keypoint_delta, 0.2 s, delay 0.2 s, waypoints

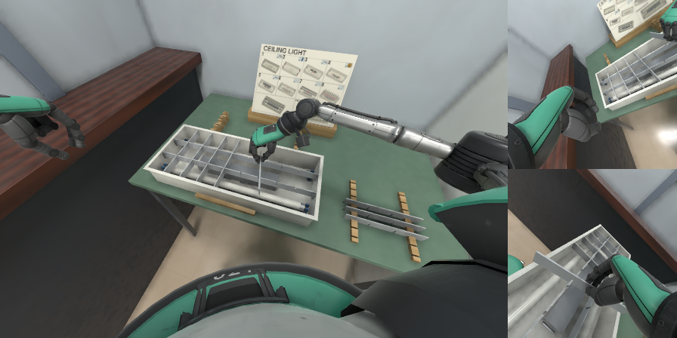R 26 439 381, -7 100 -2, -99 -7 8, 0, tips 15 41 123, 24 52 125, 6 52 125, -10 43 56, -22 42 51. L -383 253 249, 0 100 0, -15 0 -99, 18, tips 15 -30 124, 24 -63 125, 6 -64 125, -10 -40 66, -21 -40 59. Base. Head -12 51. Camera 593, 0 79 61, 100 -1 0

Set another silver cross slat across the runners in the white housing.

R446518522502500501495499512t506539477i494480489m499480488r500500500l500500500 L499500500502501504500501495t500501500i500500500r500500499l500500500 B500500500 E497500
